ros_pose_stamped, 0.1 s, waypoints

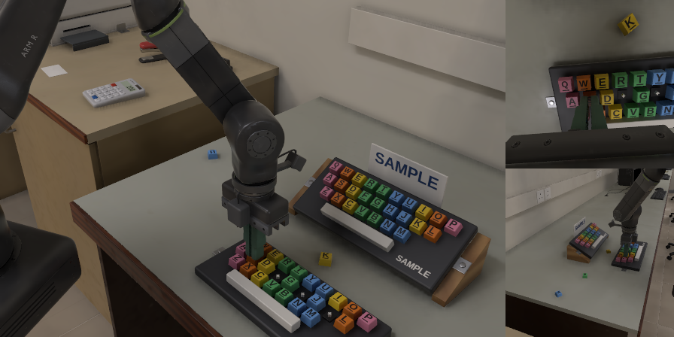R 286 -392 48, 0 -1 -100, -45 -90 0, 4. Base. Camera -381 -640 654, 79 30 -53, 35 -94 0
pose: {position: {x: 0.2858, y: -0.3922, z: 0.0479}, orientation: {x: 0.974, y: -0.229, z: 0.002, w: 0.003}}
gripper: {position: 0.0044}
base: {forward: 0.0000, left: 0.0000, turn_left: 0.000}

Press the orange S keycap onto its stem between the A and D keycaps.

pose: {position: {x: 0.2860, y: -0.3926, z: 0.0540}, orientation: {x: 0.972, y: -0.234, z: -0.001, w: -0.001}}
gripper: {position: 0.0072}
base: {forward: -0.0004, left: -0.0002, turn_left: 0.000}
